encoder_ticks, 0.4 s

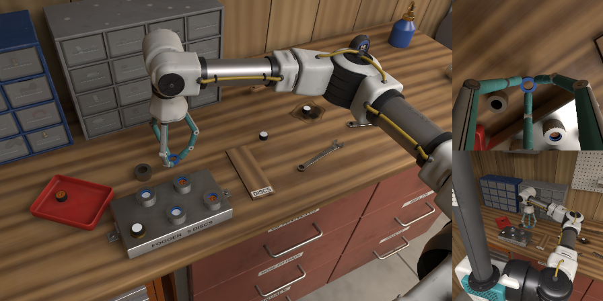R joints 96 13 -84 83 89 -96 -125, 651 36 33, 0 0 -100, -97 -25 0, 25, tips 0 -18 199, 17 10 199, -16 10 199. Torso joints 279. Camera 64 313 725, 56 -42 -72, -57 -82 4
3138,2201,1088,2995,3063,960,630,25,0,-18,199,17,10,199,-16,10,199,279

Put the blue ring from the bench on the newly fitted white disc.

3179,2166,1125,3025,3104,913,701,10,0,-11,197,7,4,196,-7,5,196,279
